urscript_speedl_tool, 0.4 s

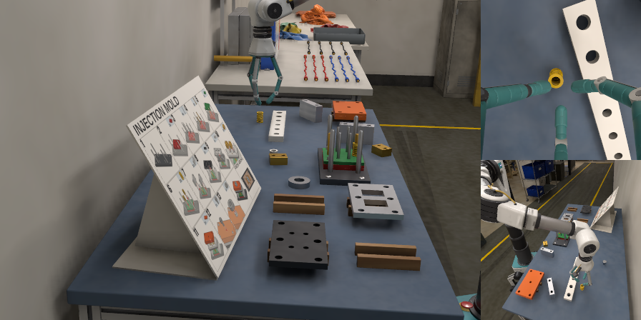R 74 457 1899, 1 100 -2, 59 -2 -81, 28, tips 0 -20 199, 18 11 199, -18 11 199. Base. Camera 532, 0 33 94, 100 -1 0

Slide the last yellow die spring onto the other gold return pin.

speedl(in_tool([0.001, -0.003, 0.004, 0.00, 0.00, 0.00]), a=5)
rq_move(213)
set_thumb([0.000, 0.000, 0.000])
set_index([0.000, 0.000, 0.000])
set_middle([0.000, 0.000, 0.000])
set_base([0.000, 0.000, 0.000])
